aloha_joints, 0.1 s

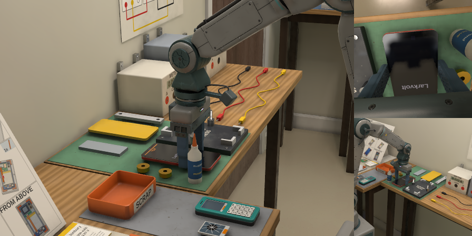R joints -4 10 -3 114 1 56 -8, 476 9 23, 0 0 -100, -14 99 0, 75. Torso joints 315. Base. Camera -79 926 539, 50 -78 -37, -85 -53 -2
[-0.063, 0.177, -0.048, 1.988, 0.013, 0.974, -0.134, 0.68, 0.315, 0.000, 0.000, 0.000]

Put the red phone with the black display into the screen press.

[-0.064, 0.178, -0.048, 1.986, 0.012, 0.977, -0.133, 0.59, 0.315, 0.000, 0.000, 0.000]
